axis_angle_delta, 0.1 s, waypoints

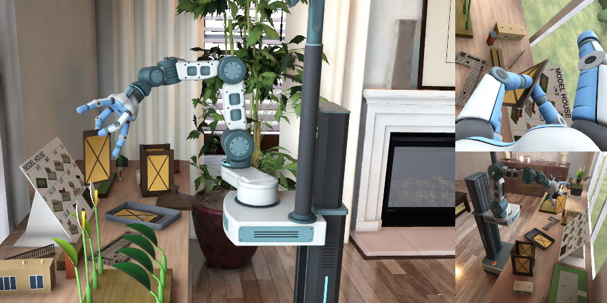R 571 48 361, 57 54 -62, 70 -71 3, 0, tips 0 -10 153, 99 0 155, 0 6 151, -98 0 156. Base. Camera 269 1534 673, -6 -97 -24, -100 6 3

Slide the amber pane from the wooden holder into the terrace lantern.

position: -2.4 -5.9 4.0; rotation: -0.01 0.02 -1.00 16.6; thumb: 0.0 2.1 -1.4; index: 0.0 0.0 0.0; middle: 0.0 -2.9 -2.4; ring: 0.0 0.0 0.1
base: 0.0 0.0 -0.1
